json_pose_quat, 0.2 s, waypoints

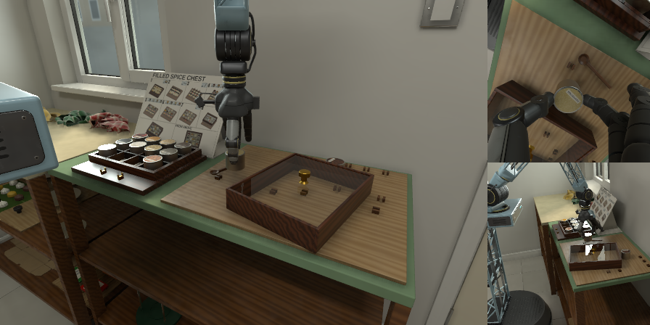R 628 37 102, 3 2 -100, 81 59 3, 48, tips 0 -37 175, 30 109 169, 0 34 178, -30 108 171. Base. Camera 94 -457 381, 69 60 -40, 66 -76 0
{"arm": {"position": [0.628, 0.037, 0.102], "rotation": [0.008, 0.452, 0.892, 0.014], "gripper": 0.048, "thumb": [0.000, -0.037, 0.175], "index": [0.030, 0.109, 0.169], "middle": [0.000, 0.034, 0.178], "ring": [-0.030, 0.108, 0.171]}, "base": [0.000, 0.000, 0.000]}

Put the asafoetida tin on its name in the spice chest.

{"arm": {"position": [0.603, 0.081, 0.122], "rotation": [0.003, 0.311, 0.950, 0.014], "gripper": 0.033, "thumb": [0.000, -0.005, 0.164], "index": [0.030, 0.101, 0.173], "middle": [0.000, -0.014, 0.156], "ring": [-0.030, 0.107, 0.171]}, "base": [0.000, 0.000, 0.001]}
